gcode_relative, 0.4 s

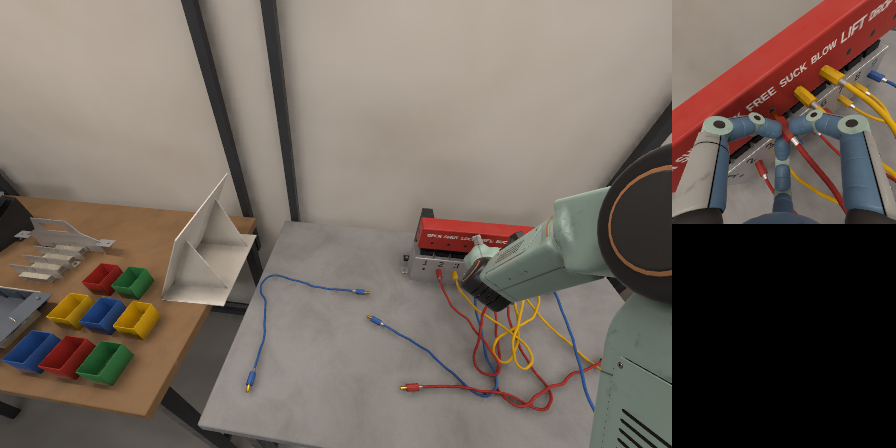R 589 -94 1031, 79 -34 -51, -62 -43 -66, 12, tips 0 -11 130, 14 7 132, -14 6 132. Base. Camera 53 222 1565, 75 11 -66, 14 -99 0

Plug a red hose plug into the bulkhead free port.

G91 G1 X5.4 Y1.0 Z-4.5 A0.0 B0.0 C0.0 S0.0
